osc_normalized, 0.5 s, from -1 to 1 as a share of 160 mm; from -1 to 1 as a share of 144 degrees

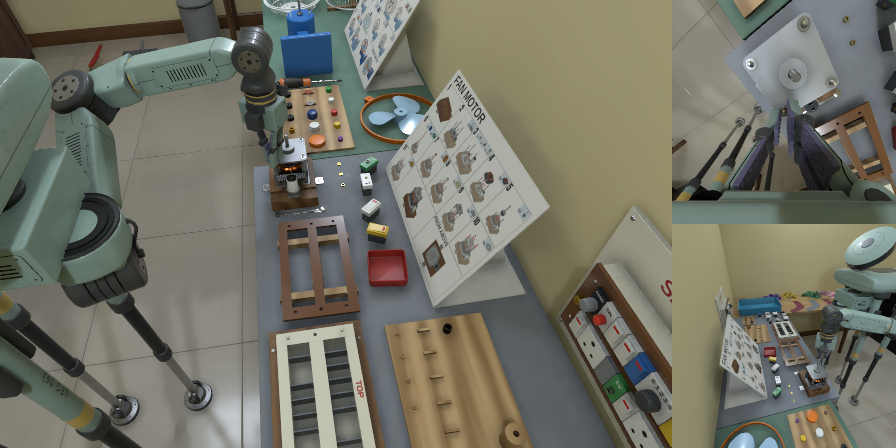R 509 307 132, 0 0 -100, 84 -55 0, 7. Base. Camera 571 -477 770, 6 66 -75, 99 -14 -4

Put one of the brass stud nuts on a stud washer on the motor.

[-0.014, 0.035, -0.001, 0.000, 0.002, -0.422, 0.90, 0.000, 0.000, 0.000]
